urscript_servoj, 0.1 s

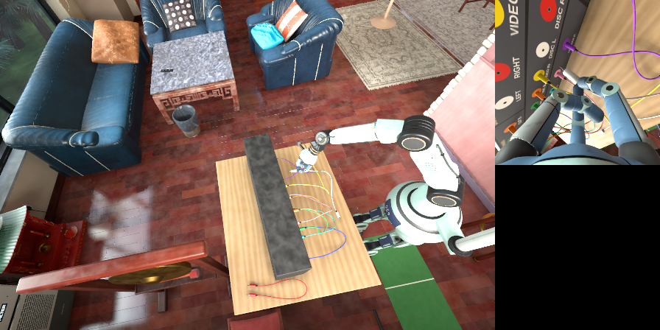R joints 31 32 92 -139 -38 -62, 571 -243 163, 46 14 -88, -89 1 -46, 13, tips 0 28 99, 7 5 146, -6 5 146. Torso joints 304. Base. Camera 785 353 1254, 5 -51 -86, -99 6 -9
servoj([0.5452, 0.5505, 1.6133, -2.4271, -0.6619, -1.0848])
rq_move(231)
set_thumb([0.000, 0.028, 0.099])
set_index([0.007, 0.005, 0.146])
set_middle([-0.006, 0.005, 0.146])
set_torso([0.304])
set_base([0.000, 0.000, 0.0000])

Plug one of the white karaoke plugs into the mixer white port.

servoj([0.5339, 0.6043, 1.5457, -2.4287, -0.6863, -1.0917])
rq_move(230)
set_index([-0.008, 0.004, 0.138])
set_middle([0.008, 0.004, 0.139])
set_base([0.000, 0.000, -0.0002])
